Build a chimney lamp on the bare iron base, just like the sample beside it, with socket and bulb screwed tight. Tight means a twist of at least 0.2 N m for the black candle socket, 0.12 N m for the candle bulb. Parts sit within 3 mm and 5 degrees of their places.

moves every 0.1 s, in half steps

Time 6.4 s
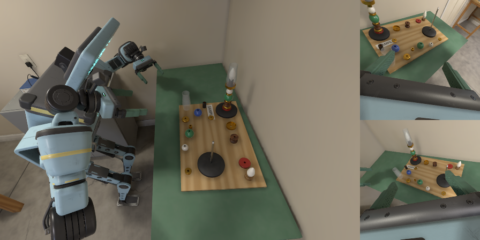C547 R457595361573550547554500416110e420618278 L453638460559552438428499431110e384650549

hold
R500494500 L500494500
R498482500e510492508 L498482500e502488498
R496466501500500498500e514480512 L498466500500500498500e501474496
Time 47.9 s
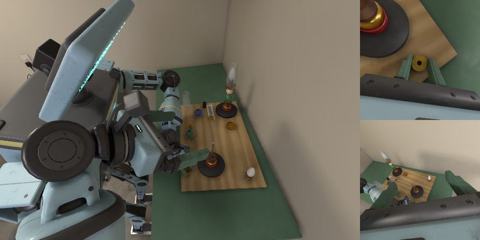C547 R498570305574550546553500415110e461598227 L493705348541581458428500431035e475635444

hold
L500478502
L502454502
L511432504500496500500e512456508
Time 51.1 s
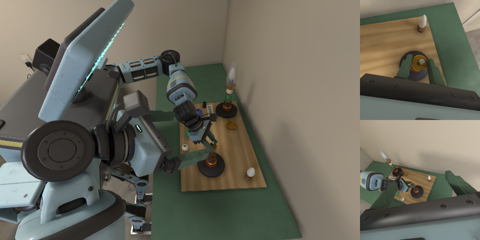C547 R498570305574550546553500415110e461598227 L523666357553581474457500410035e480608446

L500582500e499548494
L500574500
L500558500
L498544502
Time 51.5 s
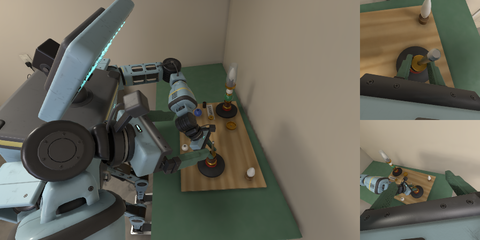C547 R498570305574550546553500415110e461598227 L523681357553581474456500410035e479618444

L500526500500500500523
L500514500
hold
hold
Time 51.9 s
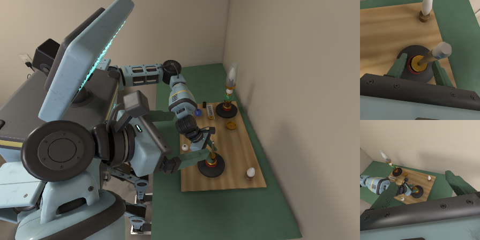C547 R498570305574550546553500415110e461598227 L523684357553581474456500410058e479620444

hold
hold
R501520516498498502500 L481490509
R500542535496494503496 L462480523
R499562553496492503500 L455470541500496502500e485478543
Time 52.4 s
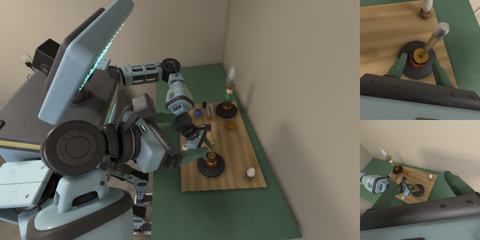C547 R498575309572552546554499416106e462600228 L519682359553581474457500410058e478620447

R499574563495492505500 L456462559500494502500e479470555
R498580567493490507497 L471456574501490504500e471466564
R498582569493488507495 L489456587501484506500e464464570
R500582569495490505500 L503454593501482508500e459462566
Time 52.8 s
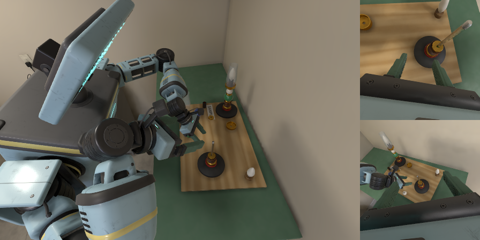C547 R498592324566557549561498421101e469606235 L513672375553582479464499407058e472612461

R500584567495490505497 L505454593501482508500e455466565
R498584567495490505500 L505452593501482506500e450468562
R498584569493490507497 L505454593501482506500e446470559
R498582569493488507500 L505454593501482506500e445472553
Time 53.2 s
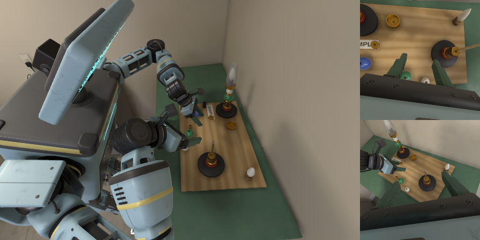C547 R497611339560562551567498425095e476615245 L513662395551585487477498403058e460605475

R500582569495488505500 L505456593501482508500e445474546
R500584567495490505500 L505456593501482508500
R498580567495490505495 L505452593501482506500
R498582569493490507500 L503454593501482506500
